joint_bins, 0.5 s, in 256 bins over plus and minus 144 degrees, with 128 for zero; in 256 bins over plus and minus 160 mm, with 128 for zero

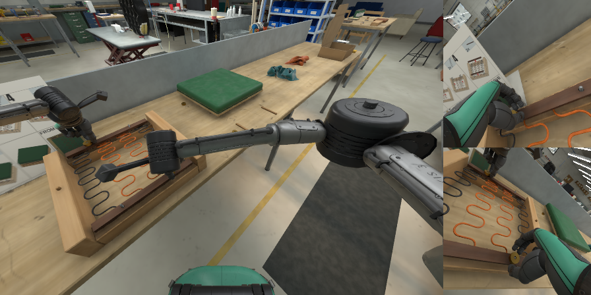R joints 93 7 -95 106 44 -77 80, 416 161 83, 3 1 -100, 90 43 3, 30, tips 15 24 124, 24 69 126, 6 68 125, -10 40 66, -21 39 59. L joints 110 71 -113 92 54 -71 85, 561 492 81, 1 3 -100, -58 -81 -3, 8, tips 15 -36 124, 24 -59 125, 6 -59 125, -10 -41 65, -21 -39 59. Torso joints 218. Base. Head 0 38. Camera 153 0 467, 68 0 -73, 0 -100 0

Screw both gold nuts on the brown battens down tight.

129 127 127 128 129 128 129 11 129 139 126 127 120 127 128 122 126 128 128 128 128 128 127 128 128 128 128 128 128 128 33 128 128 128 128 128 128 128 128 128 128 129 128 128 128 128 127 128 128 128 128 128
